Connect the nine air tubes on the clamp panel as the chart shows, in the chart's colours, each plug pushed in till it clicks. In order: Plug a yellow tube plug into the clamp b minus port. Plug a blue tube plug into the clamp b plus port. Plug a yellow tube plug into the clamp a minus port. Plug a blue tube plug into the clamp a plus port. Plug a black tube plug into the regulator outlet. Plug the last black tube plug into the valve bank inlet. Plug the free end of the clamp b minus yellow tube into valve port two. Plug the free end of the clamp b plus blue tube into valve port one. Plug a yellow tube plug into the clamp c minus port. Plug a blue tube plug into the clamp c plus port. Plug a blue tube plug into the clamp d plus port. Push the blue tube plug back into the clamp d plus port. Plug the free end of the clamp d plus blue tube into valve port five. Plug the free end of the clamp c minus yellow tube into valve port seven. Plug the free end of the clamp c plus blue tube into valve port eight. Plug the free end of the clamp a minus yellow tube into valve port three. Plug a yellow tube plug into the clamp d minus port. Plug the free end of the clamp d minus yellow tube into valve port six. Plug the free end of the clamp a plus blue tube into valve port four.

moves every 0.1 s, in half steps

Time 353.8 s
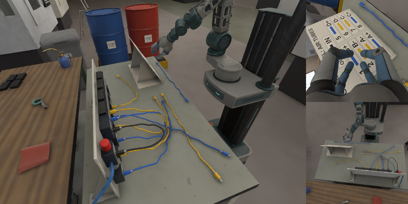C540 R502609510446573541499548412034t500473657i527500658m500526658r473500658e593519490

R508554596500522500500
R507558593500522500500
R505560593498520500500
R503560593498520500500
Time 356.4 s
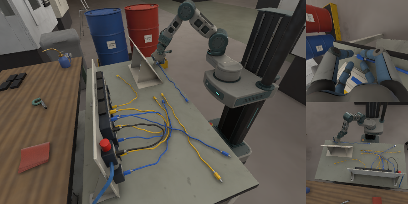C540 R501652570482578560448544427034t500473657i527500658m500526658r473500658e549544509

R500504500
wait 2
R500502500t500505500i495500500m500495500r506500500
R500504500
R500504500t500505500i495500500m500495500r506500500
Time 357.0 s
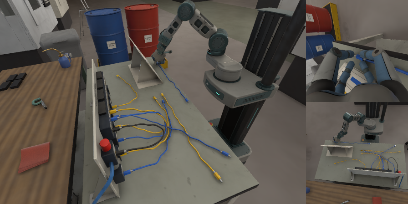C540 R501652570482578560448544427026t500477658i523500657m500523657r477500658e549545509

R500504500t500505500i495500500m500495500r506500500
Rt500505500i495500500m500495500r506500500
R500504500t500505500i495500500m500494500r506500500
Rt500505500i494500500m500494500r506500500
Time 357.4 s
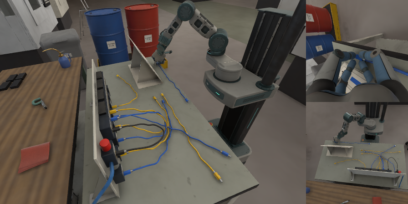C540 R501652570482578560448544427018t500483658i520500658m500520659r484500658e548545509

R500502502t500505500i493500499m500493499r506500500
R500502502t500505500i492500499m500491499r506500500
Rt500505500i491500498m500490498r506500499
Rt500506499i490500497m500489497r506500499
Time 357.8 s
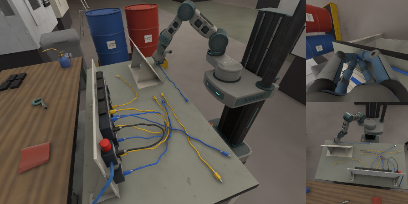C540 R501652570482578560448544427011t500488658i519500660m500519661r489500659e549545509

Rt500506499i488500497m500487497
R500502502
Ri487500497
R500498502t500505498i488500495m500487494r507500497
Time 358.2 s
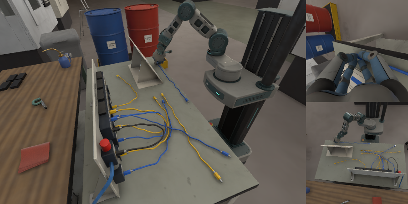C540 R501651570482578560448544427009t500490659i519500662m500518662r490500660e549544509

R500494502t500509496i483500492m500482491r512500494
R500484502t500512494i478500489m500477488r516500491
R502474500t500512494i477500488m500476488r517500491
R502468500r517500490
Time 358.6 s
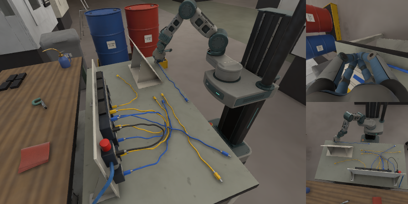C540 R501648570482578560448544427004t500491659i515500660m500514661r491500659e550542508

R500468500
R500480500t500512494
Rr517500491
hold
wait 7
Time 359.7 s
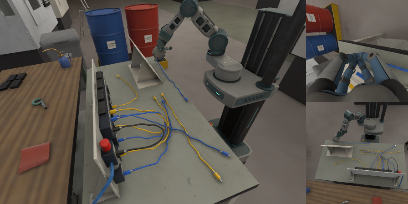C540 R501644570482578560448544427004t500491659i515500660m500514661r491500659e552540508

hold
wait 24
R509498467500498500500t500514492i477500487m500476486r521500488
R518496432500496500500t500522486i466500477m500464476r532500478
R524494405500494500500t500529479i456500466m500455465r541500466e517476450
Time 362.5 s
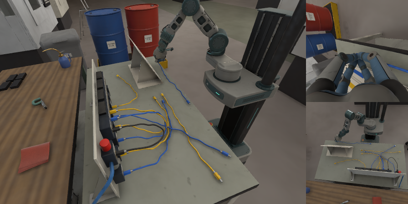C540 R504644561480578560450544426003t500492659i515500660m500513661r491500659e553538504

R528496396500494500500m500455464r541500466e522476443
R531496390500494500500e519478439
R532496388500494498500i456500465e517476436
R530496388500496498500e516478436
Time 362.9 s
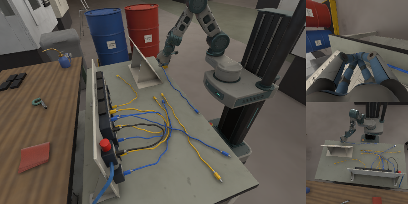C540 R510643538477577559453544424002t500492658i515500660m500513661r492500659e558533492

R529496390500496498500e519486439
R531494390500494500500e525486440
R532496388498494500500e536494444
R530496388498494498500e540498447
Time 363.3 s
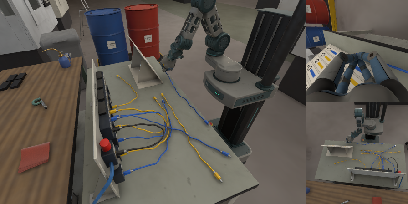C540 R516642518475577558456544422002t500492658i515500660m500513661r492500659e563530479

R532496388500494498500
R528496387500492498500
R520492388498488498500
R505484397498480500500
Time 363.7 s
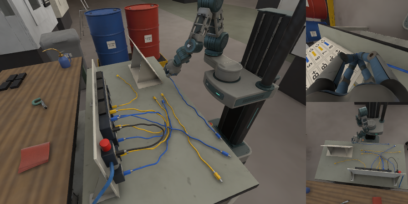C540 R521640491470578556463544418002t500492658i515500660m500513661r492500659e569529468

R488480410498470500500
R471476426498464498500
R459476440498462498500
R450476447498460498500
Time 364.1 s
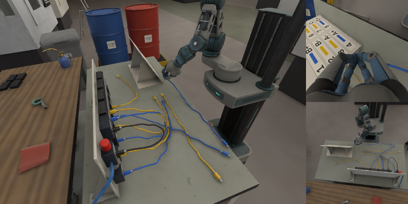C540 R515635477458578546486544411002t500492658i515500660m500513661r492500659e572526466

R446476446498460498500
R440478446498460500500e500496510
R436482446498460500500
R431484447500460500500
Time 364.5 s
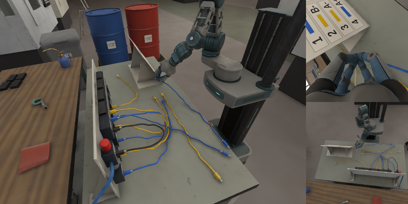C540 R502631465448579531512543411002t500492658i515500660m500513661r492500659e571525468

R426488444500460500500
R422490443498460500500
R418492444498460500500
R412496443498460500500
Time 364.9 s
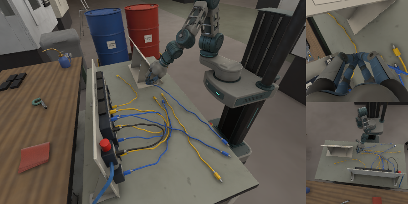C540 R485629452442580515538543418002t500492658i515500660m500513661r492500659e565525467

R408498442498460500500
R406500443498460500500e450524496
R401502445498460500500
R401506446500462500500
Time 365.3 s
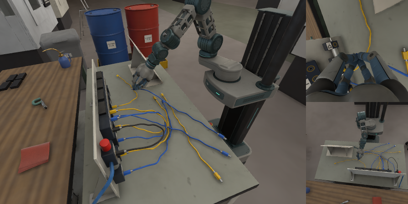C540 R467629441441580500557542430002t500492658i515500660m500513661r492500659e553530466

R399506444500464500500
R401508446498466500500
R410510452498468500500
R435516468498478500500
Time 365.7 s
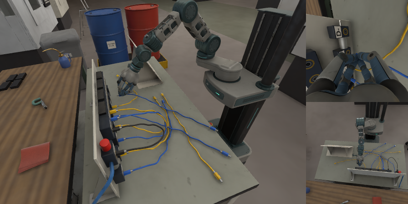C540 R445631429444581484574542448002t500492658i515500660m500513661r492500659e538537463

R465522482498488500500
R485518493
R493512496500498502500
R496504497500498502500
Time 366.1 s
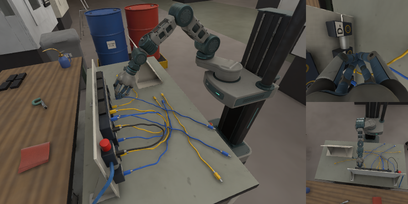C540 R441634427444581482576542451002t500492658i515500660m500513661r492500659e533541462

R498502500
hold
hold
hold
hold
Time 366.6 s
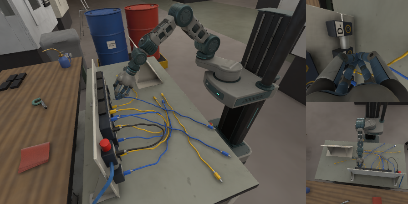C540 R441634427444581481576542451002t500492658i515500660m500513661r492500659e533541462

R491500496500498498500
R481498492500494498500
R479498492
R483498492
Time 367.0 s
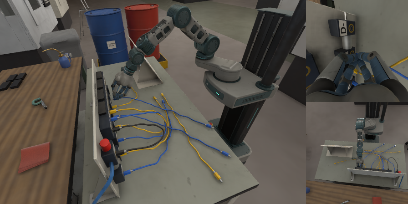C540 R438634426445581480578541453002t500492658i515500660m500513661r492500659e530542461

R485498495
R485500495
R489500496
hold
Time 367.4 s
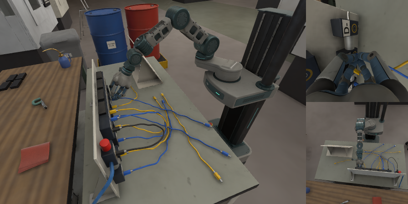C540 R436634425446581480578541453002t500492658i515500660m500513660r492500659e529543460

hold
hold
R488500498
R482498496
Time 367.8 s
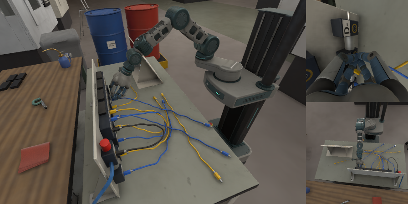C540 R436634425446582480578541453002t500492658i515500660m500513660r492500659e528544460

R477498495500500500500
R475496493500500500500
R481498494499500504500
R485498495496500511500i457500466
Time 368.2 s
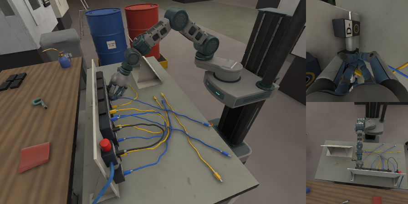C540 R434634425447582481579540453002t500492658i515500660m500513660r492500659e527545460

R486498497494500519500e511508508
R488500498491500525500
R490500498490502529500
R492500498490502527500
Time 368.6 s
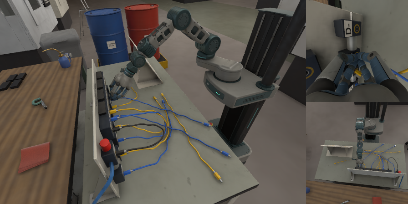C540 R435634425436573477572548451002t500492658i515500660m500513660r492500659e530545462

R496500499494500519500
R498498500
hold
hold
R496498499t500527481i457500467m500456466r540500467
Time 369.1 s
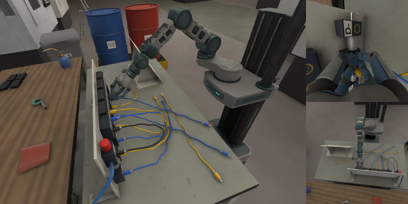C540 R435634425432569476570551450002t500492658i515500660m500513661r492500659e532545463

R498498500t500517487i468500477m500467476r529500478
Rt500497496i491500491m500492491r503500493
R500498500t500486499i509500497m500511496r484500498
R504498501t500485501i512500498m500513498r483500500
R508498502t500487502i512500499m500513499
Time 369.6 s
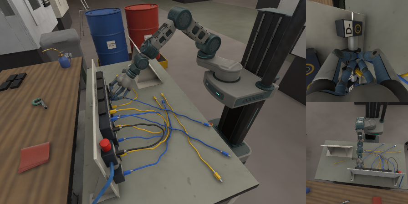C540 R435634425431568475570552450021t500481656i521500657m500521657r481500657e532545463

R506494501t500491501i507500500m500507500
R506492501t500493501i502500500m500502500r496500500
R512484502i499500501r497500500
R517476506m500499501r499500500
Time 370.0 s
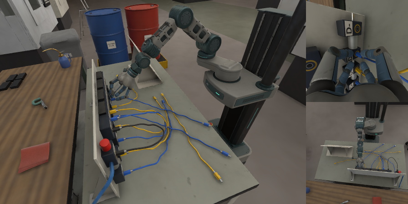C540 R437632425431568475569552450037t500472658i527500657m500527657r474500657e534543463

R523466509t500501500
R532464511500498500500t500502500m500499500
R550472506498490500500t500502500
R567486504495482495500
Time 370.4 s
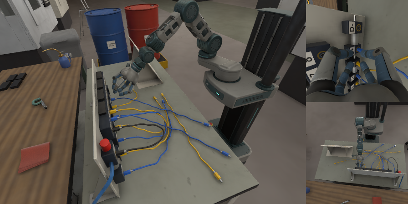C540 R444625427432568473570552451034t500473658i526500658m500526658r473500657e541537467

R581494503481488486500
R586496500462504476500
R584496497452518467500
R577496496449526461500
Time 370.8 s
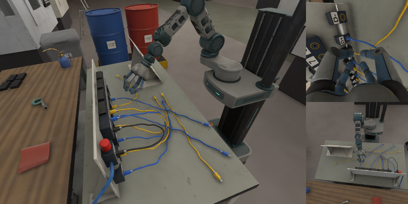C540 R460624427440569460576534444034t500473658i526500658m500526657r473500657e550532475

R572498497450530457500
R570498496451532453500
R569498494453532449500e521494525
R567500492458532446500e516496520
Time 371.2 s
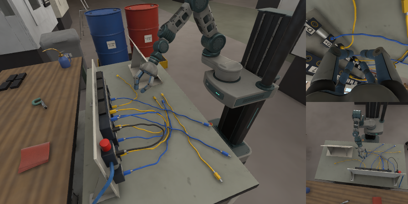C540 R477624426452570446561482423034t500473658i526500658m500526657r473500657e556529481

R565500491461532445500e513494517
R563500491463534443500e509494514
R563502491467534442500e508498512
R559502490473530445500
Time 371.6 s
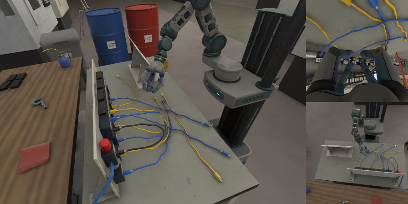C540 R491624424466570438526443422034t500473658i526500658m500526657r473500657e559528484

R537502491483518464500
R513502497
hold
hold
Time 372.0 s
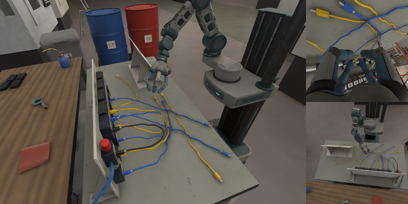C540 R496624423472571435510435425034t500473658i526500658m500526657r473500657e559528484

hold
R524502495491514474500
R548504488484528450500
R558506486482534439500
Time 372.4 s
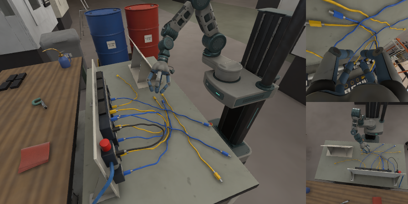C540 R501624421478571433491430429034t500473658i526500658m500526657r473500657e559528484

R559506484486534438500
R557508483489534434500
R555508481493534435500
R553510481497534436500
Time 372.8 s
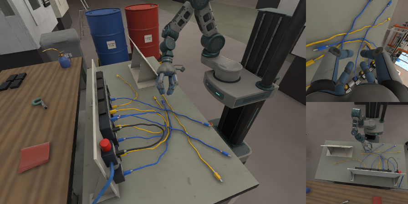C540 R514626418494572431443441443034t500473658i526500658m500526657r473500657e557527483

R551510480501534437500
R551512480505536436500
R550512478507536436500
R550514476511536437500
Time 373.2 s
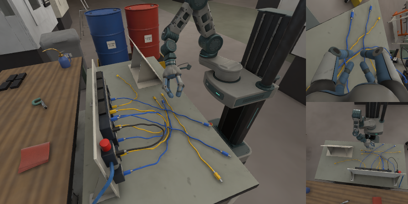C540 R525628414510573432411477462034t500473658i526500658m500526657r473500657e554527479

R548514475515536438500
R546514475519536439500e479506473
R547516473523536441500e480506469
R549518469526532444500e476508460
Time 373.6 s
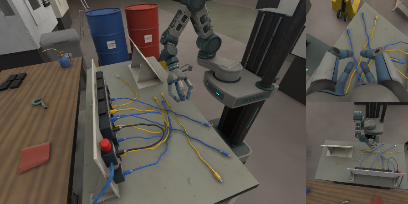C540 R534631409524574437403517483034t500473658i526500658m500526657r473500657e549528473

R550520466527524448500
R546518467521506468500
R539516471511488486500
R525510481503486496500
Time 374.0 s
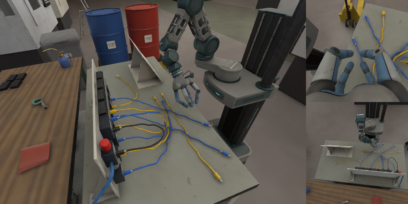C540 R545635402540574447412547498034t500473658i526500658m500526657r473500657e544530464

R510504490500492500500
R505502497500496500500
hold
hold
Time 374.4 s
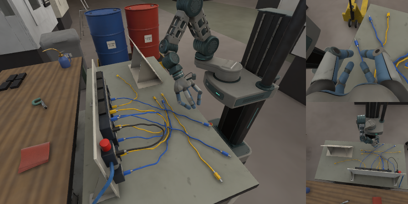C540 R547636401543574449412547495034t500473658i526500658m500526657r473500657e543530462

hold
hold
R516508481505490505500
R531516461511480508500
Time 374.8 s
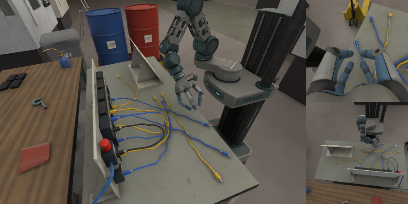C540 R549637399544576452411546492034t500473658i526500658m500526657r473500657e543530460

R542522445514474513500
R544524444513472515500
R546524444511472515500
R544528448511474515500
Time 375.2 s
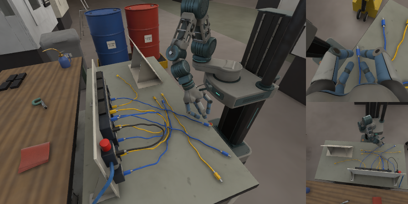C540 R558643387544584469410538477034t500473658i526500658m500526657r473500657e546530445

R533536462508482512500
R521542478503492507500
R510538492
R504528499
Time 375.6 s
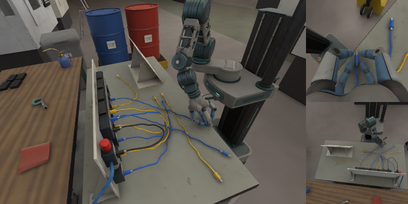C540 R562651383542587473410535473034t500473658i526500658m500526657r473500657e546533434

R502514500500500500500
hold
hold
R500502500t500506500i494500500m500495500r505500500
hold
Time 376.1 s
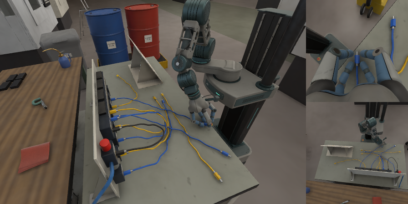C540 R562652383542587474410535473031t500475658i525500658m500525657r475500657e545534433

R500504500t500506500i494500500m500495500r505500500
Rt500506500i494500500m500495500r505500500
R500502500t500506500i494500500m500501500r500500501
R500504500t500506500i494500500m500501500r499500500
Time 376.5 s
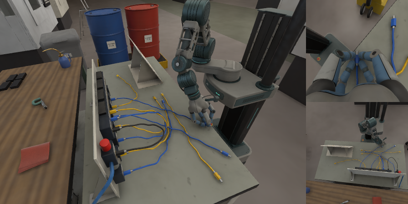C540 R562652383542587474410535473018t500483658i517500658m500521658r479500658e545534433

Rt500506500i494500500
R500502500t500506499i494500499
R500500500t500506499i494500499
Rt500506499i494500499
